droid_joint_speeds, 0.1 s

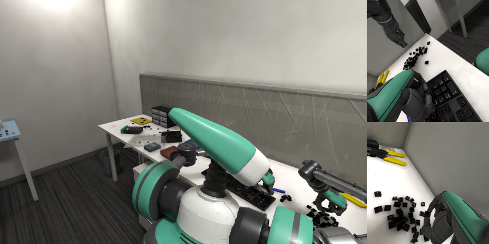R joints 137 61 -118 116 70 -102 123, 528 -328 87, 1 0 -100, 28 -96 0, 4, tips 18 33 106, 18 60 107, 7 45 65, -10 43 57, -22 41 52. L joints 106 16 -90 70 117 -66 -56, 569 -69 37, 1 2 -100, 23 97 2, 3, tips 18 -34 106, 18 -60 108, 6 -45 64, -10 -42 57, -22 -41 52. Torso joints 109. Base. Camera -308 -188 702, 78 53 -33, 56 -83 -1

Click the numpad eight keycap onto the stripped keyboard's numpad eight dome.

[0.08, 0.36, -0.02, 0.44, -0.33, 0.31, -0.64, 1.00, 0.000, 0.000, 0.000, 0.000, 0.000, 0.000, 0.000, 0.000, 0.000, 0.000, 0.000, 0.000, 0.000, 0.000, 0.000, -0.02, -0.01, 0.00, -0.04, 0.00, 0.00, -0.03, 1.00, 0.000, 0.000, 0.000, 0.000, 0.000, 0.000, 0.000, 0.000, 0.000, 0.000, 0.000, 0.000, 0.000, 0.000, 0.000, 0.001, 0.000, 0.000, 0.00]
